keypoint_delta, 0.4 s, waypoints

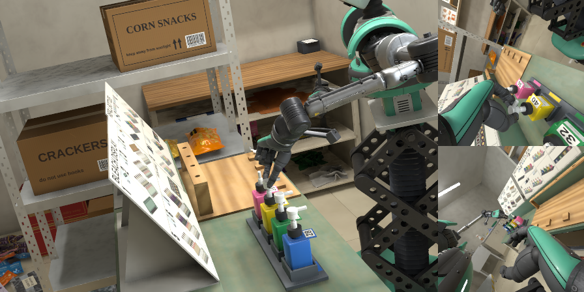R 286 524 1657, 45 1 -89, -89 1 -45, 51, tips 15 14 124, 24 80 126, 6 80 125, -10 40 66, -21 39 60. L 35 537 1166, -43 90 -3, 0 -4 -100, 13, tips 14 -30 124, 23 -55 126, 6 -61 125, -10 -43 56, -22 -42 51. Base. Camera 707, -6 34 94, 99 17 0

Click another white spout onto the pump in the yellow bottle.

R500499500496502498504501502t500500500i500500500m499499500r500500500l500500500 L499493499501500514501499489t504473490i498513494m500514494r500501500l500500500 B500500500
